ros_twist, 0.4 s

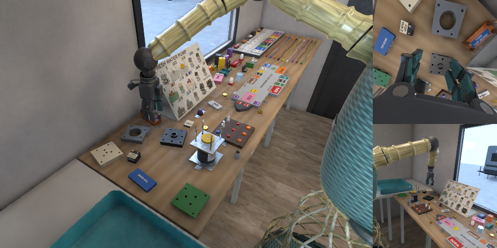R 823 47 176, -2 0 -100, 24 -97 0, 65. Base. Camera 283 644 744, 41 -66 -63, -85 -53 0

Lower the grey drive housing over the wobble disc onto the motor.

twist: {linear: {x: 0.215, y: 0.032, z: -0.089}, angular: {x: -0.01, y: -0.01, z: 0.26}}
gripper: {position: 0.065}
cmd_vel: {linear: {x: 0.000, y: 0.000}, angular: {z: 0.000}}
